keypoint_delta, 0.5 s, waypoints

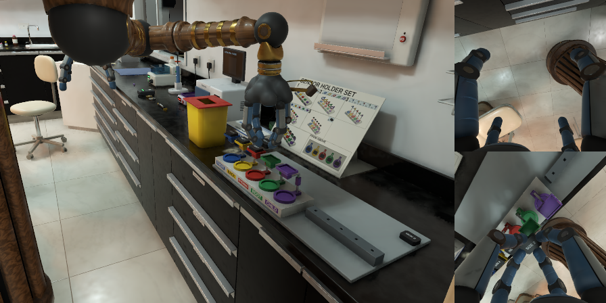R 118 317 847, 4 100 2, -90 5 -44, 24, tips 0 -21 178, 29 0 178, 0 22 178, -27 0 179. L -487 242 1185, 0 100 0, 90 0 -45, 195, tips 0 110 179, 110 0 179, 0 -110 179, -110 0 179. Base. Camera 506, 1 39 92, 100 -4 0

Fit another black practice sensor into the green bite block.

R493506505485501498511499506t500506497i491499496m499490495r510500496 L501500500500500500500500500 B501500500
